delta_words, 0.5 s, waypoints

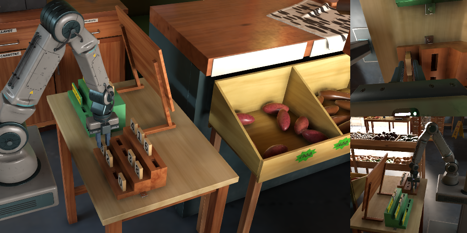R -199 1037 1238, 0 100 -1, 89 0 45, 22. Base. Camera 1103, 4 58 81, 100 -7 0

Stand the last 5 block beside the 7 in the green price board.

R down 2 tipaway 0 close 22 B500500500
